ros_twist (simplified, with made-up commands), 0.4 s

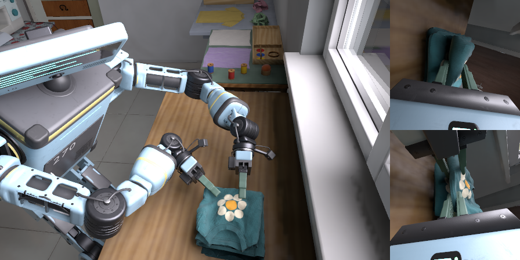R 574 64 79, 90 -29 -33, 16 -49 86, 9. L 652 80 85, 27 -82 -50, 15 -48 86, 30. Base. Camera 816 -469 798, -38 68 -63, 90 44 -6

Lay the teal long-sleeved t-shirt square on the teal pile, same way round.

right_twist: {linear: {x: 0.000, y: 0.000, z: 0.000}, angular: {x: 0.00, y: 0.00, z: 0.00}}
right_gripper: {position: 0.032}
left_twist: {linear: {x: 0.000, y: 0.000, z: 0.000}, angular: {x: 0.00, y: 0.00, z: 0.00}}
left_gripper: {position: 0.030}
cmd_vel: {linear: {x: 0.000, y: 0.000}, angular: {z: 0.000}}
